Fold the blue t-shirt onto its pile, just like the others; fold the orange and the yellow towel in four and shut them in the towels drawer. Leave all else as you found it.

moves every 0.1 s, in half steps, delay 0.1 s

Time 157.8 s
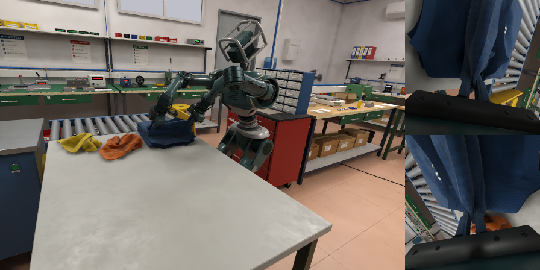C519 R434594545462581544542558430011e470531592 L480595573450579535458442570010e532516493

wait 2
R498500504 L498500504
R496502508 L496500508
R491502512 L493500512
R489502513 L493502514
R489502515 L491502514
R491504516 L491500516
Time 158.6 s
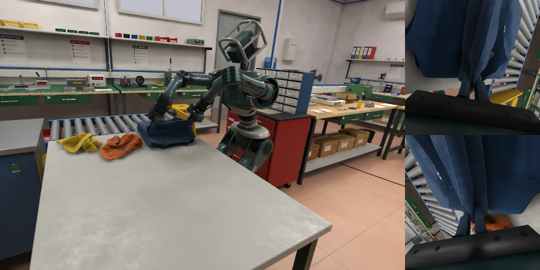C519 R432594548462581544542558430011e468530594 L479595575450579535458442570010e530517494

R489504515 L491502516e485498517
R489502515 L491502516
R491502512498500500500 L493502512
R496502508 L498500508500500500500
R496500504 L498500504
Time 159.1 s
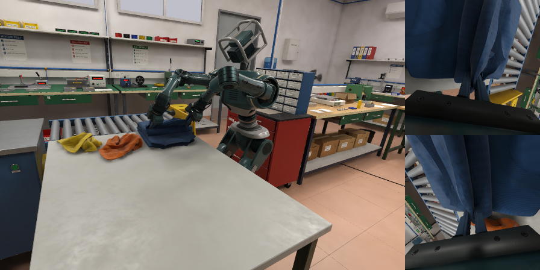C519 R430595551462582544542557429011e465529598 L477596579450579535458442570010e527517498

R498500502
hold
hold
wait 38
R498488500502500500500 L502488502
R498474500 L502472502
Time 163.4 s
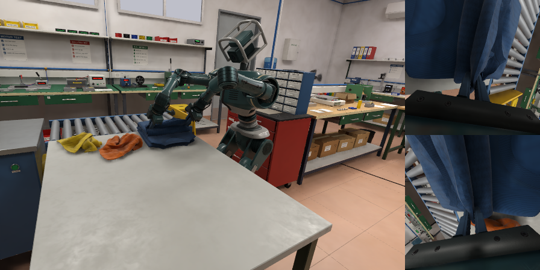C519 R429595552462582543542557429011e465528598 L476596579450579535458443571010e526517498

R498458502502500500500 L500456502
R498448504502502500500 L500448504502500500500e518454503
R498442504504502500500 L500444506e520450505
R498442504504502500500 L500444506502502500500e520454505
R496444506504502500500 L498444506e520458505
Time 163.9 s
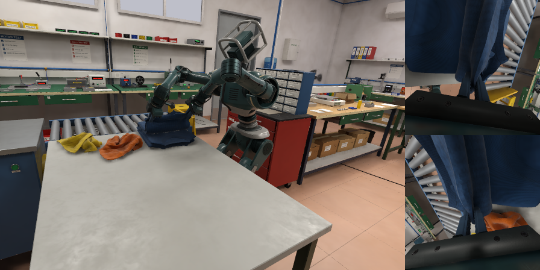C519 R429585553463581545541558430011e465523599 L476586580450579535458442570010e530508499

R494448508 L496446508502500500500e518464505
R491448514502500500500 L491448514504500502500e514468509
R489450517 L489448517
R485450523504500502500 L487450523
R482452527 L484452529502500500500
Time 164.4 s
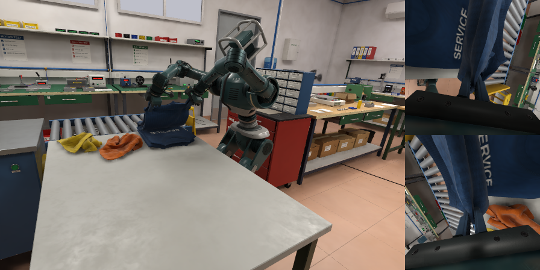C519 R428571555464580547541559431011e465515602 L475572583450578537459441569010e534498501

R480454531 L482452533504500502500
R478454535502500502500 L480454535
R478456535 L480456535
R478458533504500502500 L480458533502500502500
R478458535 L480458535
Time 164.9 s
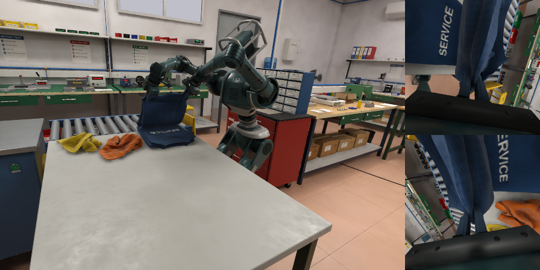C519 R422557564463579549540561432011e464508609 L470558592449577538460439569010e532494507

R478458535 L478458535e490488531
R476458539 L478458539502500500500e490488533
R476460541 L478460541
R476464541502500502500 L476466541502498502500
R476472541 L476472543
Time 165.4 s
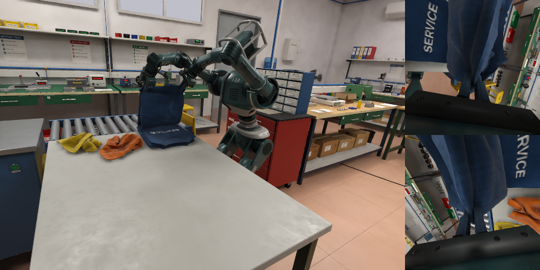C519 R416546574462578550540562432011e462503617 L464547602449576539460438568010e528492516

R473482545504500500500 L473482545504500502500
R471490546 L471490548
R467496552502500502500e492490538 L469496552504500502500
R467498556502500504500 L467496556
R467498556504500502500 L467498556504500502500
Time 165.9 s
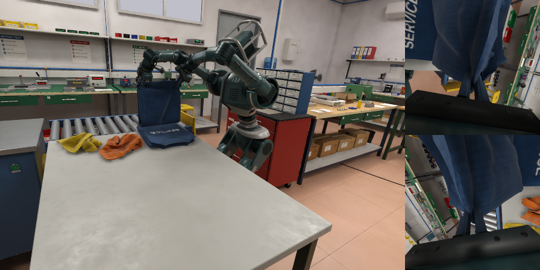C519 R409541586462577551539564433011e460500627 L457542614448575541461437567010e523493528

R469498552504498502500 L469500552504500502500
R476502541 L476502541
R482506529502500502500 L484506531504500502500
R489518515 L491518518
R494526508 L494526508
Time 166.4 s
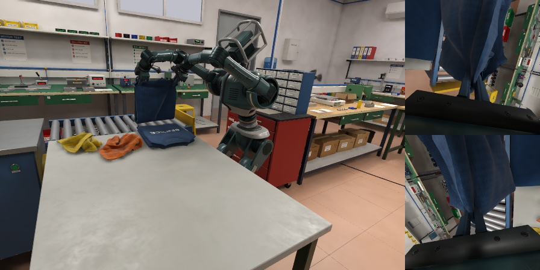C519 R402541598461576552539565435011e459499636 L450542626448574542461435566010e518497540

R498520502 L498520502
hold
hold
hold
hold
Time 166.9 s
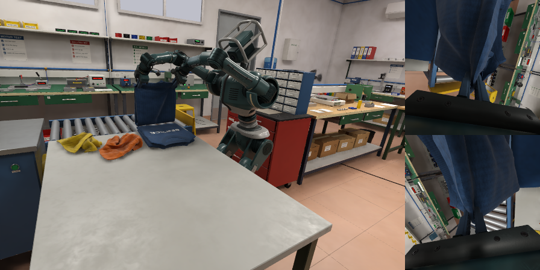C519 R401545600461575553538566435011e458501637 L449546628447573543462435565010e517498541

hold
hold
hold
hold
hold
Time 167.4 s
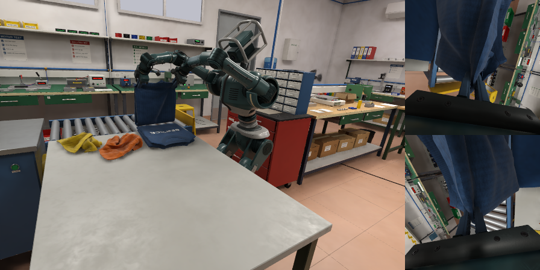C519 R401545600461575553538565435011e458501637 L449546628447573543462435565010e517498541

hold
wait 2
R502504494 L504504494
R509510486 L509510486
R513514477 L513512477
R518514471 L518514471
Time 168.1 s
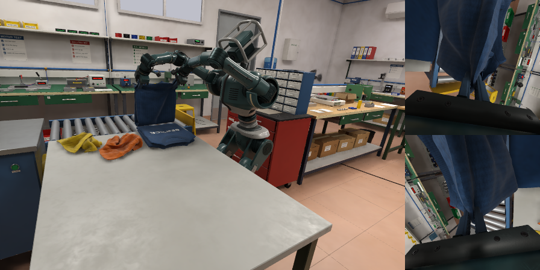C519 R403547598461575553538565435011e458501636 L450548626447573543462435565010e517498539

R520512467 L520512467
R520510465 L520510465498500500500
R520510465498500500500 L520508465
R520510465 L522510465
R520512465 L522512465498500498500
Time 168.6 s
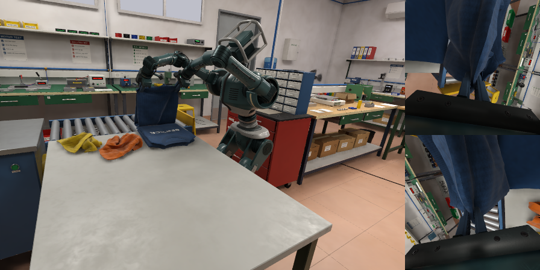C519 R408550589461576552538565434011e458503630 L455551617447574542462435566010e520496531

R520512465500498498500 L520512465
R520512467 L520512467
R520514467498500500500 L520514467
R518518467 L520516467
R518518467 L520518467498498498500e515492477
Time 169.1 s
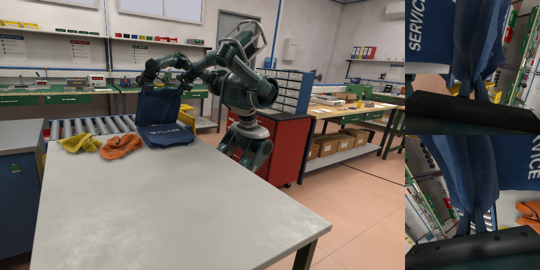C519 R413553581462577551539564434011e459505623 L460554608448575541461436567010e523494522

R518518469 L520520469e515492481
R518520471498498500500 L520520471e513496479
R516524471 L518522471e511500477
R516526471 L516526473
R516528473500500500500 L518526473500500500500
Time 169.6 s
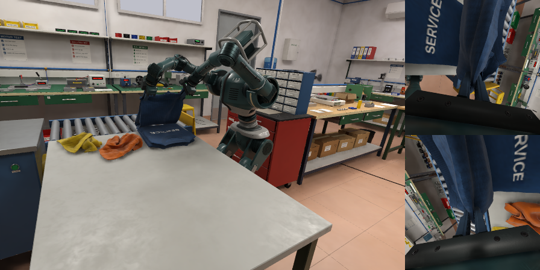C519 R418559572462578550540563433011e460508616 L465560600448575540460437567010e527493516

R516528473 L518528473498500500500
R515528475498500500500 L515528475
R515528475 L515530477
R513530477 L513530477500500498500
R513532477 L513530477
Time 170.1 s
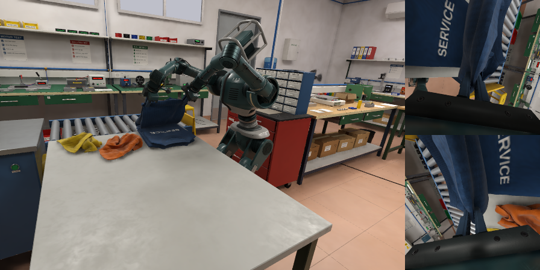C519 R422567565463578550540562432011e462512610 L469568592448576539460438568010e529495511

R511532479500498498500 L513532479e503510486
R511532481 L513532479498500500500
R511532481498500500500 L513532481
R511534481 L511532481
R509528484 L509528484
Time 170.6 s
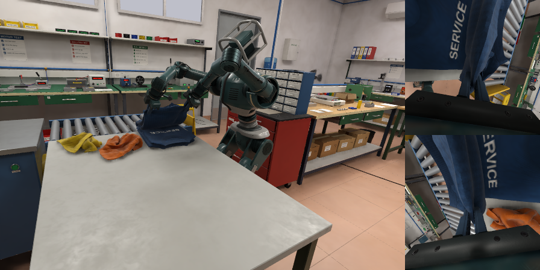C519 R426576559463579549540561432011e463518604 L473577587449577538460439569010e529499507

R507520490 L507520490
R502510496 L504510496
hold
R500500500
L500500500
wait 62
R500506498 L502504498500500500500
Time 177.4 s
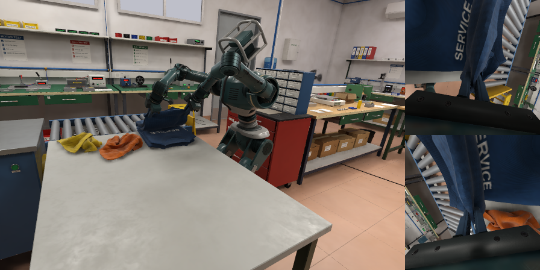C519 R427580557463579549540561432011e464521602 L474581585449577538460439568010e528503504

R502512494498498500500 L504510494498500498500
R505518490 L506518492
R507522490496498502500 L507522490e498510496
R507526490 L507526490498500500500
R505526490498498502500 L507524490
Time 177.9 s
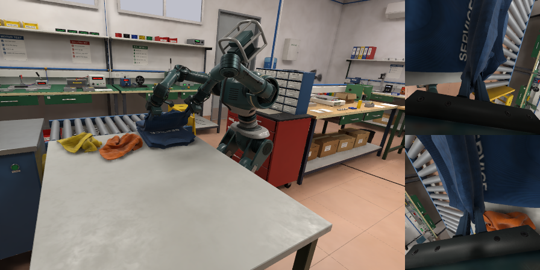C519 R428584555462580547541559431011e464523601 L475585583450578537459440569010e528504503

R505526490498498502500 L506526492498498500500
R504526492496498500500 L504526492
R504526494 L504526492498500500500
R502526494 L504524492
R502522494 L504520496498500498500e494512502
